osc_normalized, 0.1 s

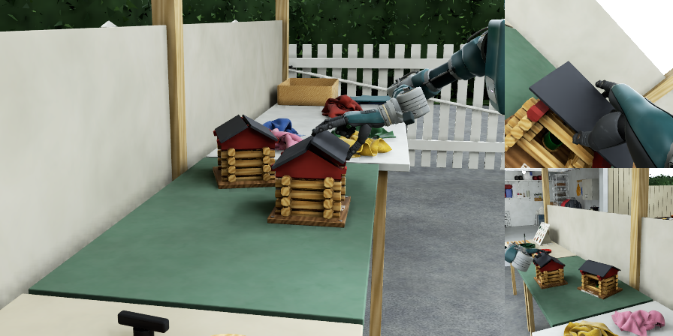R 472 -2 179, 49 0 -87, 86 19 48, 94, tips 19 21 127, 25 133 108, -3 126 121, -10 40 66, -21 39 60. Base. Camera 353 1669 524, 20 -95 -23, -98 -21 -1

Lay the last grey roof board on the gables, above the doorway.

[0.007, 0.010, -0.011, 0.006, -0.019, 0.000, -0.65, 0.000, 0.000, 0.000, 0.000, 0.000, 0.000, 0.000, 0.000, 0.000, 0.000, 0.000, 0.000, 0.000, 0.000, 0.000, 0.000, 0.000, 0.000]
